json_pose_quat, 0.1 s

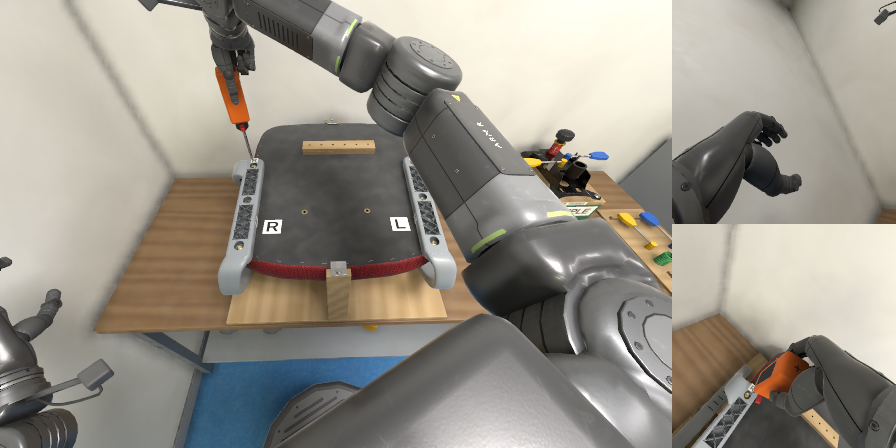R 669 -127 460, 1 7 -100, 98 -21 0, 36, tips 16 21 124, 24 72 126, 6 72 125, -10 43 56, -22 41 51. L 448 278 351, 95 -8 -29, -30 -23 -92, 60, tips 15 -9 124, 21 -84 125, 4 -84 125, -13 -85 121, -28 -87 109. Base. Head -29 50. Camera 62 -37 712, 56 -31 -77, -49 -87 0
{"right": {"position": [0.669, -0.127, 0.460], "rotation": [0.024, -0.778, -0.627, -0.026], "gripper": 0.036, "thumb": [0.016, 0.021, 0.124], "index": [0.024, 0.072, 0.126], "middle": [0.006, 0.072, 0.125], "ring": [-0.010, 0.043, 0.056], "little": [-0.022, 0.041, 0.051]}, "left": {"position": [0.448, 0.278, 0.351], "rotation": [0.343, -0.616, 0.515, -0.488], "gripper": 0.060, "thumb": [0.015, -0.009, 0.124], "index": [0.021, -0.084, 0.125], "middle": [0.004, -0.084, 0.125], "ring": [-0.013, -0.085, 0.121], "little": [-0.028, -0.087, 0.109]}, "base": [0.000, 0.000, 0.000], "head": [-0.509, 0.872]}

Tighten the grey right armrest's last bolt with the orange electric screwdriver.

{"right": {"position": [0.669, -0.127, 0.458], "rotation": [0.025, -0.777, -0.628, -0.026], "gripper": 0.021, "thumb": [0.017, 0.053, 0.114], "index": [0.022, 0.056, 0.121], "middle": [0.006, 0.057, 0.120], "ring": [-0.010, 0.043, 0.055], "little": [-0.021, 0.042, 0.051]}, "left": {"rotation": [0.344, -0.615, 0.515, -0.488], "thumb": [0.016, -0.010, 0.124], "middle": [0.004, -0.085, 0.125]}, "head": [-0.510, 0.872]}
